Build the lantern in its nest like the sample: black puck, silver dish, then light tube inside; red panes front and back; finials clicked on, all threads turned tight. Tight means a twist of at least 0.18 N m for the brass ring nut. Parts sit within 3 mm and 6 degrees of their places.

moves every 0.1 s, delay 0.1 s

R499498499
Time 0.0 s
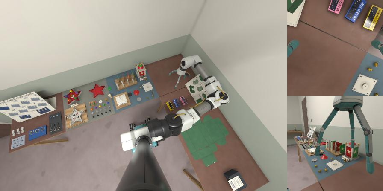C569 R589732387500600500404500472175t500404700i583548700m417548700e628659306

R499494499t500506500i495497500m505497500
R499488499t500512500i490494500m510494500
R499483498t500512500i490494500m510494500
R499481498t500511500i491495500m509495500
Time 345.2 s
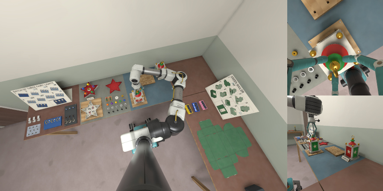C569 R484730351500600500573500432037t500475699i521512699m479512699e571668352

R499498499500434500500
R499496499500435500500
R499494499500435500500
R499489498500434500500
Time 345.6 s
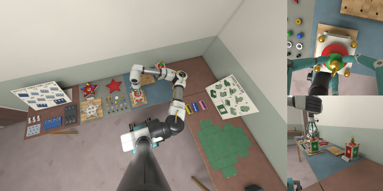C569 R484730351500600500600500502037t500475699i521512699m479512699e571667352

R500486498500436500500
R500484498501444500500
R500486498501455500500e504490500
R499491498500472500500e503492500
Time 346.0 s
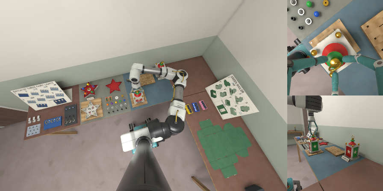C569 R484726351500600500573500569037t500475699i521512699m479512699e572664353

R499495499500486500500
R499498499
hold
hold
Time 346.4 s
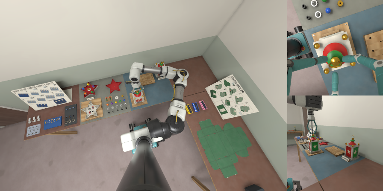C569 R484724350499600500553500585037t500475699i521512699m479512699e572661353

R498499496t500501500i498499500m501499500
R496500494499501499500t500507500i494496500m506496500
R496500493t500511500i491495500m509495500
Rt500503499i495497499m505497499
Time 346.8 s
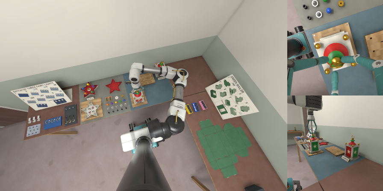C569 R483724350500600500554500584028t500480699i518510699m482510699e571662353

R498499497500500500500t500517494i477487491m523487491
Rt500502501i498499501m502499501
Rt500510497i488493495m512493495
R499499499500501500500t500511496i485492493m517490492
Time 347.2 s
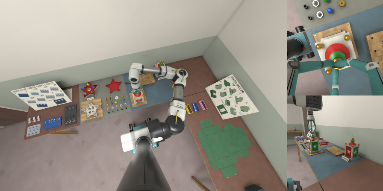C569 R483724349500600500554500584004t500490698i506503697m493505697e570662353

R499499499500505500500t500496502i506504503m494503503
R499499499500510500500m492504504
R498498499500516500500m493504503
R498499499500520500500
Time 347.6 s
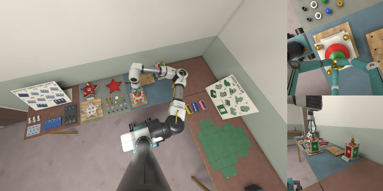C569 R483724349500600499560500580012t500487699i510506699m489507700e570662353

R498499500501522500500
R499499499501523500500
R499499499500522500500
R499499499500520500500
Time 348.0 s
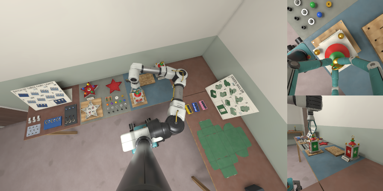C569 R482724349500600500578500563015t500486699i512506700m488507700e570662353

R499499500500517500500i500502500m500499500
R499499500500515499500
R499499500500514499500i499504500
R499499500500513500500i499505500
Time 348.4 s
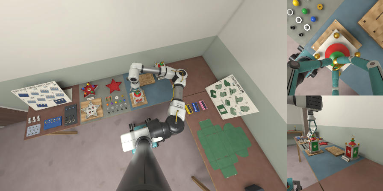C569 R482724350500600499589500546015t500486699i513503699m487508700e570663353

R500499500500513500500i499506500m501497499
R500499499501513500500i499507500
R500499499501514500500i499509501m502496499
R499499499500514500500m502496499
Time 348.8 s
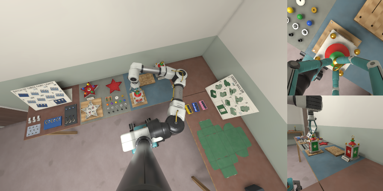C569 R482724350500600500595500532015t500486699i512503698m487509700e570663353

R500499499500514500500i499510501m502495499
R500499500500513500500i499510501
R500499500500513500500i499510501m503494498
R500499499500513500500i499510501
